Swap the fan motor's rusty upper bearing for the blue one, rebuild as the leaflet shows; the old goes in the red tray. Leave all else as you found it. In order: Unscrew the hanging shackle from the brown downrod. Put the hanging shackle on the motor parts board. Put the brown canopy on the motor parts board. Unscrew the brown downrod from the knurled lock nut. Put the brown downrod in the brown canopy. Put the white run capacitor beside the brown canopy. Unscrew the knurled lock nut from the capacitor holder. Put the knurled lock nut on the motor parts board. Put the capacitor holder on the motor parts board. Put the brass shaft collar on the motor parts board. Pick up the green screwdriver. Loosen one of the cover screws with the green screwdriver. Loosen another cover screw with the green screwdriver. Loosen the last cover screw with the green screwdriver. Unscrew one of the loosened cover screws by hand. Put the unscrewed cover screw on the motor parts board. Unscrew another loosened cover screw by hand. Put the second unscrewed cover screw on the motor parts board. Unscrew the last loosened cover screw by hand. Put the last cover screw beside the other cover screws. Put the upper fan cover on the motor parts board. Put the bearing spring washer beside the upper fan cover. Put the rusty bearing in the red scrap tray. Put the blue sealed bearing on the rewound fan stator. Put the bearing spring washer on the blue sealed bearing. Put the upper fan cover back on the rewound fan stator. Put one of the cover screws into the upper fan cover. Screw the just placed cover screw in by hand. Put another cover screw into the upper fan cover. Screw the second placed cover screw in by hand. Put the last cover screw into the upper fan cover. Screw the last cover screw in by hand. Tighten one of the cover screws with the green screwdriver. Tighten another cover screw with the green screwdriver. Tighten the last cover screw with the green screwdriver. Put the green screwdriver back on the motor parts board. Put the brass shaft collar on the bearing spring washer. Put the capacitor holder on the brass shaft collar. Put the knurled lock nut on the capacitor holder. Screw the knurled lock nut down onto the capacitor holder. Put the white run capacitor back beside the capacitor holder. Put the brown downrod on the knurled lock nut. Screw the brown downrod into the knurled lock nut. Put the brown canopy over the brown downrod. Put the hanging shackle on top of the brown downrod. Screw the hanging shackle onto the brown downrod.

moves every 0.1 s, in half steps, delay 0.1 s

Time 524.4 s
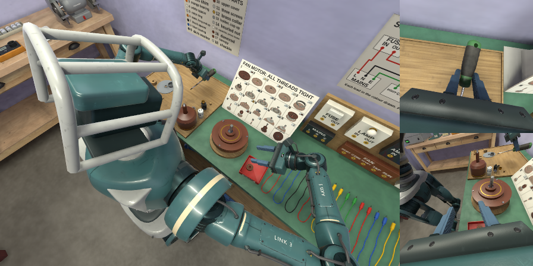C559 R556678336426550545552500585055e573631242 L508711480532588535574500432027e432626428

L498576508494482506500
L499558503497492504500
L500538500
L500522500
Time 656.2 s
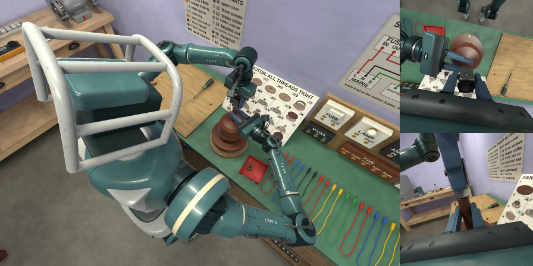C559 R535663383438499578578500562022e571658265 L537650380500600500429500571036e470612410

hold
hold
L500500500500476500500
L500500500500434500500
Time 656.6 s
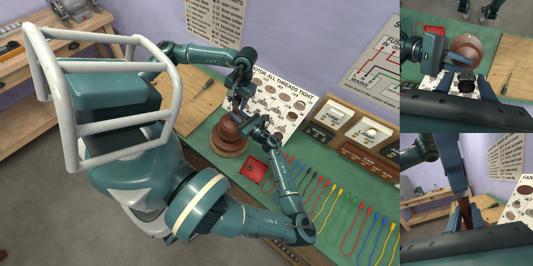C559 R535663383438500578578500562022e571658265 L537650380500600500428500569052e470611410

L500500500500406500500
L500500500500396500500
L500500500500392500500
L500500500500392500500
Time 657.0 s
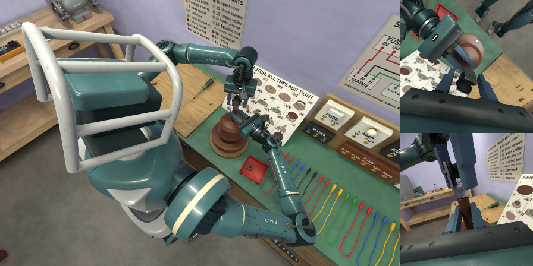C559 R535663383438500578578500562022e571658265 L537650380500600500400500508052e470610409

L500500500500394500500
L500500500500396500500
L500500500500396500500
L500500500500394500500
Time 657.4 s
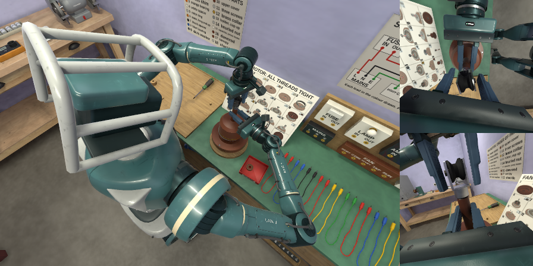C559 R535663383438500578578500562022e571658265 L537650380499600500431499428052e469609409

L500500500502394499500
L500500500502396499500
L500500500500396500500
L500500500500396500500e495484498
